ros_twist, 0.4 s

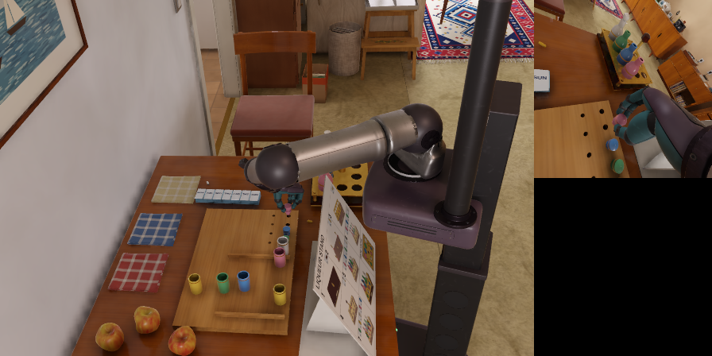R 436 -85 94, 0 0 -100, -44 -90 0, 17, tips 15 31 124, 24 63 125, 6 63 125, -10 41 57, -22 41 52. Base. Camera -72 1106 1200, 34 -72 -61, -92 -38 -7

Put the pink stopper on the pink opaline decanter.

twist: {linear: {x: -0.036, y: -0.096, z: 0.148}, angular: {x: 0.00, y: -0.01, z: 0.73}}
gripper: {position: 0.002}
thumb: {thumb_x: 0.000, thumb_y: 0.000, thumb_z: 0.000}
index: {index_x: 0.000, index_y: 0.000, index_z: 0.000}
middle: {middle_x: 0.000, middle_y: 0.000, middle_z: 0.000}
ring: {ring_x: 0.000, ring_y: 0.002, ring_z: -0.002}
little: {little_x: -0.001, little_y: 0.002, little_z: -0.002}
cmd_vel: {linear: {x: 0.000, y: 0.000}, angular: {z: 0.000}}
